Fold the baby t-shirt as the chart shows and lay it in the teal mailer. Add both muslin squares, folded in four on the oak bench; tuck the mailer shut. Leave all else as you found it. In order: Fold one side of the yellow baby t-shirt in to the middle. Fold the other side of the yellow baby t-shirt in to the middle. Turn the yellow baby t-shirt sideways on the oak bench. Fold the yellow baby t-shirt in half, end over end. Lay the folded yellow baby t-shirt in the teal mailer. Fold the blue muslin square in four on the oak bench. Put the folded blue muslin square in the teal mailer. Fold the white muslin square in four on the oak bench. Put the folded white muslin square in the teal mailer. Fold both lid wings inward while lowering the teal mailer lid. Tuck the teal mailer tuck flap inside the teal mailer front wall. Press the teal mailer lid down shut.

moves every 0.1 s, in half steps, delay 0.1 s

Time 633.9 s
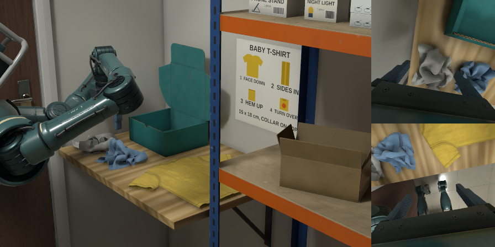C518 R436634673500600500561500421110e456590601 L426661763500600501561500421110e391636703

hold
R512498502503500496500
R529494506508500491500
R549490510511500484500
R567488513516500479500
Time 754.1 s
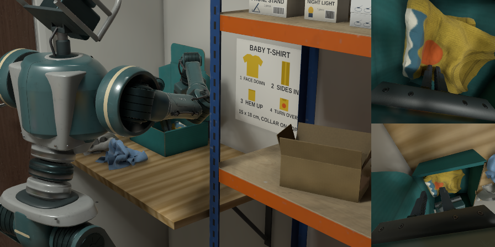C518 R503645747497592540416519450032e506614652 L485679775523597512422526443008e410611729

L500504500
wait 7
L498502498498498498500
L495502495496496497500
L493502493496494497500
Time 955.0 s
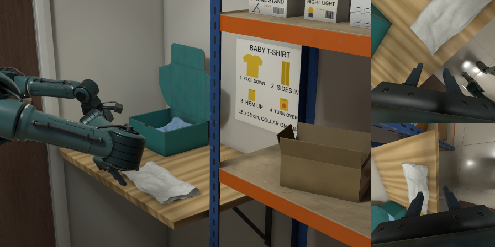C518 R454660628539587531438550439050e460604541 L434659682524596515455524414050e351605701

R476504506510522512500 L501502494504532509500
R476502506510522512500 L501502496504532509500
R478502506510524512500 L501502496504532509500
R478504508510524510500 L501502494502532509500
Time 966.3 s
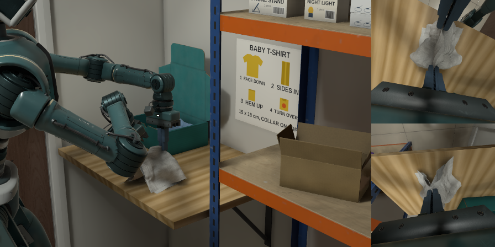C518 R463657660533591526428506569002e459620572 L478657677498599490426506567002e421601731

R496484497498484498500 L488484510498482498500
R496488497498484498500 L488488508498482498500
R498490500498484498500 L488488508498482498500
R498490500498484498500 L488490510498482498500
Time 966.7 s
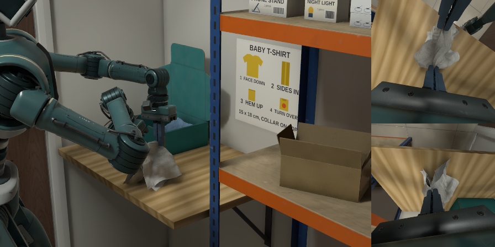C518 R462654659531590529420508560002e460618571 L476653679501599488418508557002e418599735

R498490500498486498500 L488490510498482498500
R498490500498486500500 L488490508500484498500
R498490500500484500500 L488492508500484498500
R498490498500484498500 L488492508498482498500
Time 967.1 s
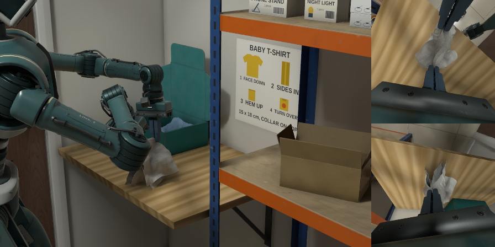C518 R462652660529590532414509550002e461616569 L473651680505599488412510546002e415599738

R498490500498486498500 L486492508498482498500
R498492500498486498500 L486492508500482498500
R498494500498484498500 L486492509500482498500
R498494500498484498500 L486494508499482496500
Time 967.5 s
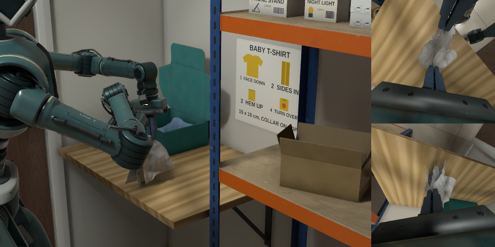C518 R462650660527590535409511540002e462614568 L470649681508599488407512534002e411598741

R498494500498486498500 L488494508499484496500
R498494500500486498500 L488494508500484498500
R500494500500484498500 L487496506500482498500
R500496500498484498500 L487496506500482498500
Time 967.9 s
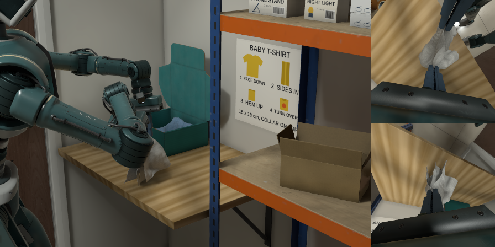C518 R461648660524589538405513530002e463613566 L467648683512599488404514522002e408598743

R500498500498486498500 L486496508500482498500
R498498500500486498500 L486498508500484498500
R498498500500486498500 L487500506501484496500
R500498500498488498500 L489500506500486498500
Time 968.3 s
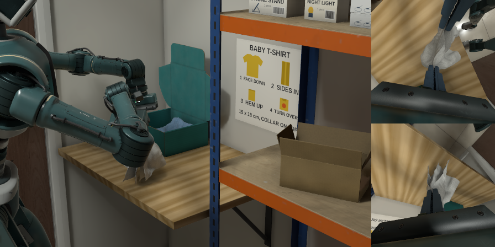C518 R461648660521589541403515519002e463612565 L464647683515598490402516510002e405598745

R500500500498490498500 L491500506500488498500
hold
hold
hold
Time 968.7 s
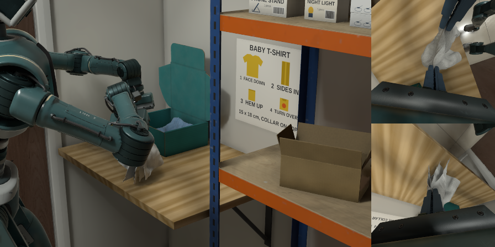C518 R461648660521589542402516515002e464611564 L463647684517598490402517505002e404598746

hold
hold
hold
hold
hold
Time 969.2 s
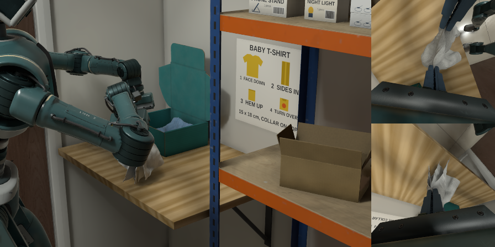C518 R461648660521589542402516515002e464611564 L463647684517598490402517505002e404598746

hold
R507494495 L508496500
R516490493500500498500 L515492497500498498500
R524490490501502494500 L524492494499498494500
R530492492502502492500 L528492493500498492500
R532492492503502493500 L530494494500498492500
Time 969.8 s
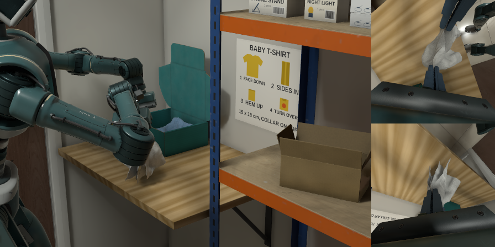C518 R464646659523588542403518515002e464610562 L466646683520598490402520504002e406598744

R532494490503504494500 L532494492499498494500e513494494
R532496490501504494500 L530496492499498494500
R532496492502502492500 L530498494500498492500
R530496492502502492500 L530498494500498492500
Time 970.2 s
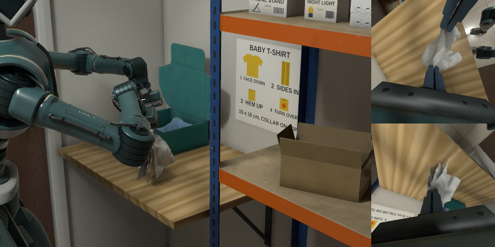C518 R471645658528586543404522517002e464609559 L472645681525596489403525503002e409598742

R530498492502504492500 L528498491500498492500
R530498494502504492500 L528498493500496492500
R530498494502502492500 L528500493500496492500
R530498492502502492500 L528500493500498492500
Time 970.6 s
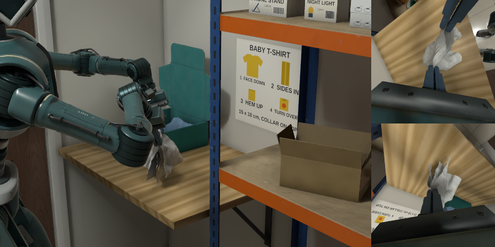C518 R478644656534583544406528520002e464608557 L479644679531595489405531501002e412599740

R530500492503502494500 L528500491500498492500
R528500493501502494500 L528500493500498492500
R528500493502504492500 L528500493500498492500
R532502494502504492500 L530502492500498492500
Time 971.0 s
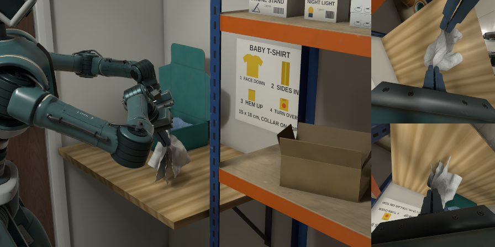C518 R485644654539581544408533522002e464608555 L486644677537592489407537499002e414599738

R534506492502502492500 L532506492500498490500
R534510492502502492500 L534510492500498490500
R534512492502504492500 L534512492500498490500
R532514494502504492500 L530512492500498492500
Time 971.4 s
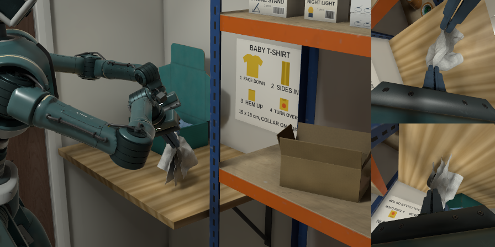C518 R492646653544578544410537524002e463609553 L492646675543590490410543498002e417601735

R525514495502502492500 L524514494500498492500
R517514495499502494500 L517516497499498494500
R509516498499502496500 L508518500501498496500
R500520500501502496500 L500520498501498496500
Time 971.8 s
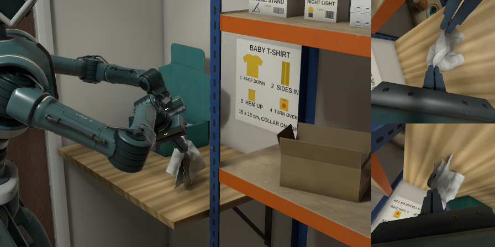C518 R497649652549576544413541526002e462610553 L497649674547588490412547497002e418604733

R494524499 L494524499
R490526500 L492526500500500498500
R488528500 L488528500
R485526501498502498500 L485526501500500498500
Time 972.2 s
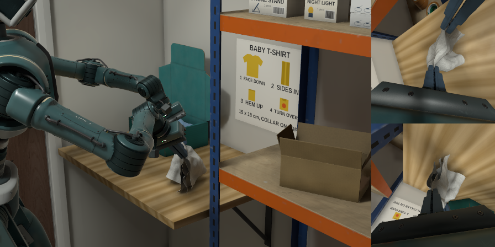C518 R495654652550575544413542527002e460614553 L496655674549587490413549496002e416606733

R487520502 L487520502
R492512500500500500500 L491510502
hold
L500500500
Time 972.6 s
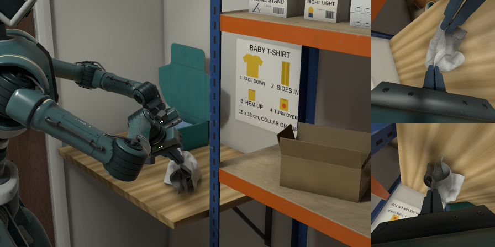C518 R493658652551575543414543527002e460616553 L493658674550586490413549496002e414608734

hold
hold
hold
hold
R500500498
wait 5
R492502500 L494502499
R485506503 L488506498498500498500
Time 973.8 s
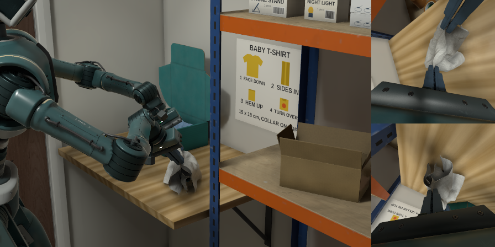C518 R493658652551575543414543527002e459616553 L493658674550586490413549497002e414608734

R479510504 L482510501
R475514501502500498500e496506499 L477514502
R474516499e494508497 L473516501
R476516499500500500500 L474516499
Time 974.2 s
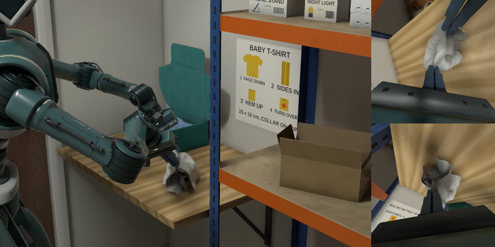C518 R488661652551574544414543528002e458618553 L488661674550586490414550496002e411610736

R475516501 L475518501
R475518501 L475518501
R476520499 L478518500
R476520499 L478520500
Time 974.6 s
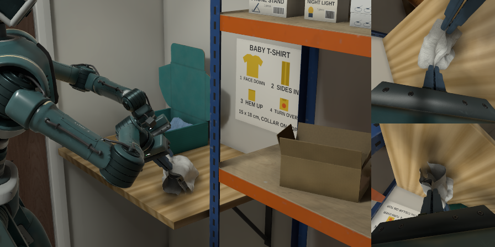C518 R483664652551574543414543527002e457621553 L483664674550586490414550496002e408611738

R478518500 L477520502
R477520502 L477520502
R477520502e509490506 L478520500e491502506
R477520502e532454514 L478520500
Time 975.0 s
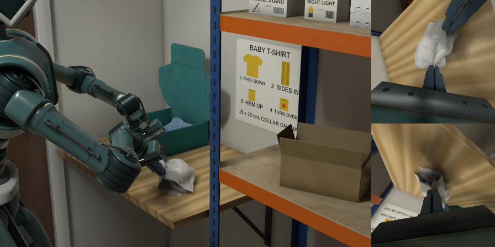C518 R477669652551574544414543527002e456622554 L478669674550586490414550496002e405613739

R477518502e546428525 L478518500
R475518501e547418540 L475520501
R475518501e546406556 L475520501
R475518501e540396575 L478518500
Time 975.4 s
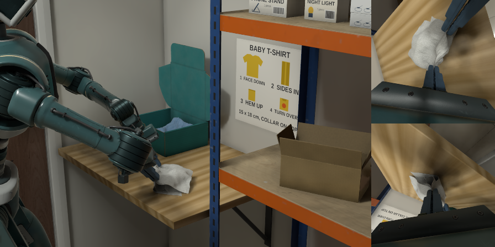C518 R472673653551574544414543527002e466605562 L473673674550586490414550496002e401614741

R476520499500500502500e527390601 L476518499
R476520497e511384620 L476518499
R480516498e492398625 L480516500
R489510496498502500500e479418606 L485512501
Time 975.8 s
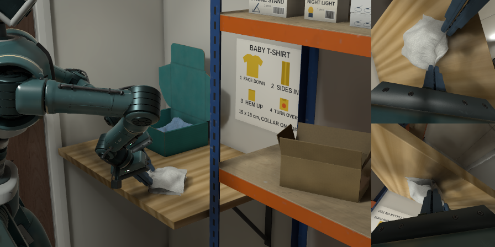C518 R466677653551574544414543527002e469582586 L468677674550586489414550496002e398616741

R497506495e482458564
Re494484519
R500500498
L500500500
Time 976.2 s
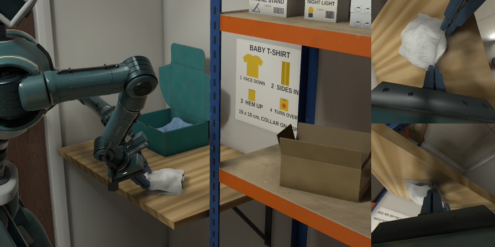C518 R466678652551574543414543527002e466576594 L467678674550586489414550496002e398616742

hold
hold
R498500502
R496500501
hold
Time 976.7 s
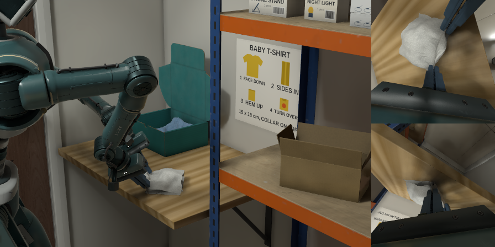C518 R466678653551574543414543527002e466576594 L467678674550586489414550496002e398616742

hold
hold
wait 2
R508492500500498502500 L506492501502500502500
R516482501501498504500e507486473 L510482500503500507500
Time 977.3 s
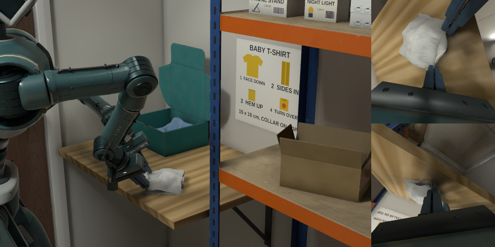C518 R467677653550575544413542527002e467575594 L468676675549587490413549496002e398616741

R520472502501496506500e510478461 L516472501502500509500
R522466502498494508500e508474457 L518466501500500508500
R518464503498494508500e506474458 L518464503498500510500
R514466503498492508500e506476456 L514466503500498510500
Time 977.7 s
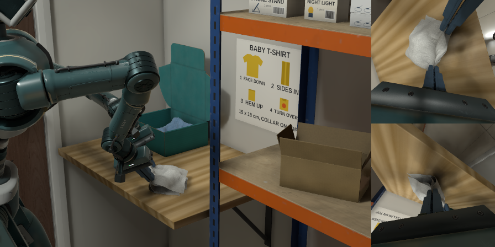C518 R470670653544577545410538524002e468570585 L471670675544589490410543497002e403612741

R508468502498492508500e503480462 L506466501500498508500
R504470501498492508500e503482464 L500470500500498510500
R500472502498492508500e499482471 L495472503500498510500
R497470504498492510500e499480475 L495470503500498510500
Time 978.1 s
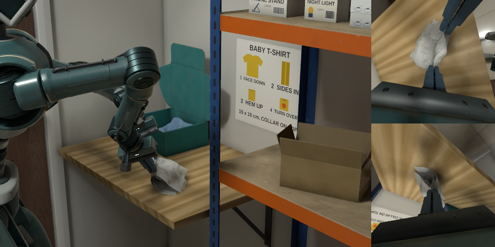C518 R471663653536581547407532517002e469566577 L471663676536593491407536495002e406608741

R495474505498490510500e498478481 L493474505500496510500
R495474505498488510500e493470493 L491474504502496511500
R493476507496488509500e492468498 L489476506502496513500
R493476507496490509500e492468500 L488474508500494512500
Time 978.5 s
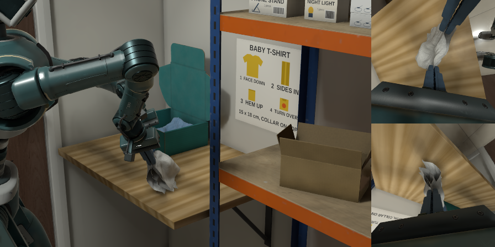C518 R470658655527584548404526509002e468560575 L469658677529595493405529493002e408605741

R492478509498488510500e491470506 L486478508500494510500
R490480508498488510500e488466510 L486480508500496510500
R491482506496490509500e484462517 L486480508500496512500
R491482506496490509500e484462517 L486482508500496512500
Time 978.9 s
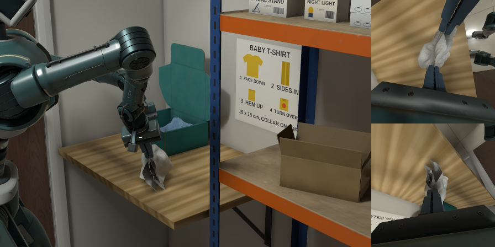C518 R468653656517586548402519501002e465553577 L466653678522597494403521490002e409602741

R487484506496490509500e482462521 L485484505498496510500
R487484504498490510500e481464523 L483486505498496510500
R485486505498490510500e484472517 L480486506498496512500
R483486505496490509500e491484506 L478486506500494512500
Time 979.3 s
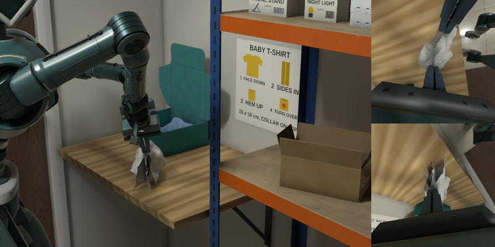C518 R466650658507588547401512493002e461545581 L463649680514599493402513487002e408600742

R478488506496490509500e504506489 L477488504500494510500
R479488504496490509500 L477488504498496510500
R477490504496490509500 L475488503498496512500
R477492504498490510500 L475490503498496512500
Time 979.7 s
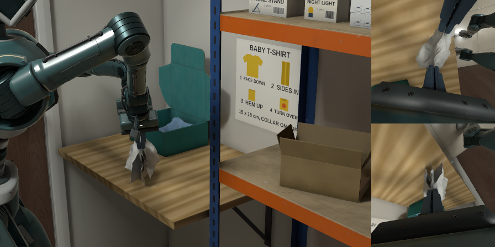C518 R461647659498589545401505486002e463548577 L457647680506600493402505483002e407599743

R479494502498490508500 L477494504498498508500
R485494501499494506500 L483496503499498506500
R491496502499496504500 L491498502499498504500
hold
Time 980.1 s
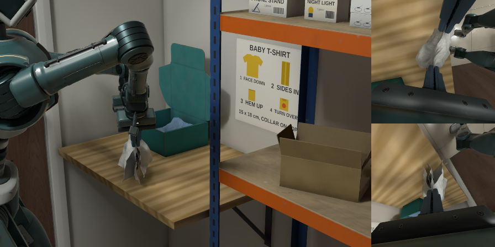C518 R458646659491589544402500481002e465552574 L454646681501600492402500481002e406599744

L500500500
hold
hold
hold
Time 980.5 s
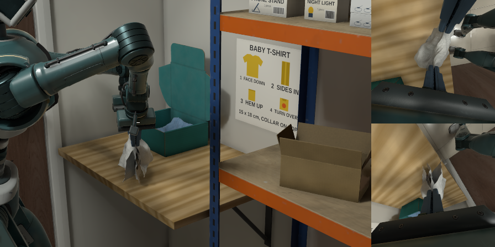C518 R458646659491589544402500481002e465552574 L454646681501600492402500481002e406599744

hold
L498500498
hold
hold
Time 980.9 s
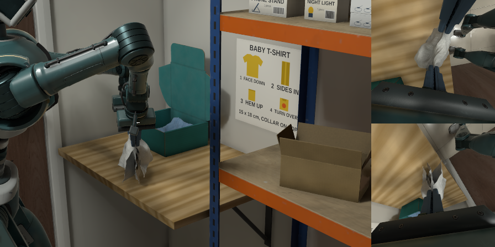C518 R458646659491589544402500481002e465552574 L453646681501600492402500481002e406599744

hold
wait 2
R500508500498500502500 L502508502500500502500
R500516500497500504500 L503516505497500504500
R504522501497498506500 L505524505497500507500
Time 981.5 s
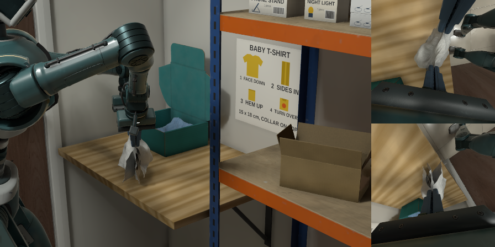C518 R458647659491590543402499481002e466554575 L454647681500600492402499481002e406599744

R508526500497496507500 L506526503498500510500
R510526500498496508500 L508524502500500508500
R510520502498496508500 L510520502498502508500
R514516503498496508500 L514516503498502508500
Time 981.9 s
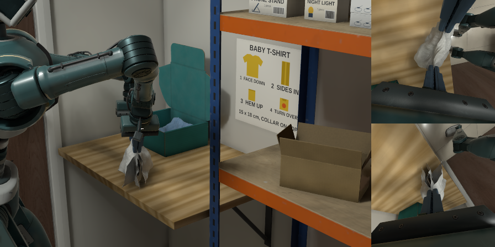C518 R459652660485590541403493478002e468562574 L455652682494599490402492482002e408602742

R518514501499496506500 L518514503499500506500
R522510502499498506500 L522512504499500506500
R524508505499498506500 L524510505499500506500
R527508505499498504500 L527508507499500506500
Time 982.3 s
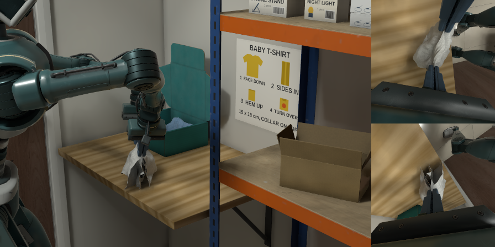C518 R463655660479589540404488476002e470569573 L459655682489599489402487482002e411603740

R527510505499498504500 L529508508
R528510503 L527508505
R526510505 L524510505
R524510505 L523510507
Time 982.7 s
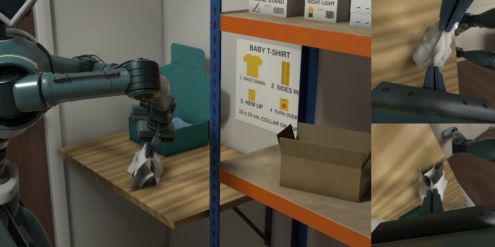C518 R470657661477589539404486475002e470574574 L465657683487598488403485483002e414603737

R524510505 L523510507
R524512505 L526510505
R524510503 L526510505
R524510503 L524510505
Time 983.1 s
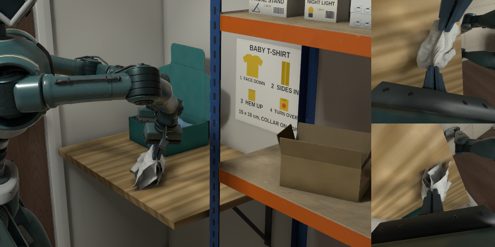C518 R475659662477589539404486475002e470578575 L470659685487598488403485483002e417604734

R524510505 L522510504
R520510504 L519510506
R514508503 L513508505
R508502502 L508504502
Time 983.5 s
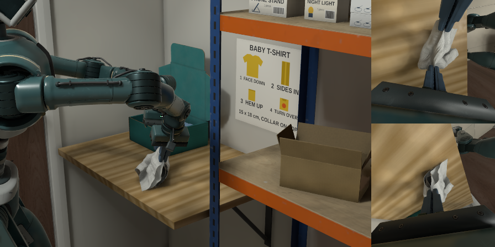C518 R479662663477589539404486475002e470581577 L475661686487598488403485483002e419604732

hold
hold
hold
L500500502500500502500
hold
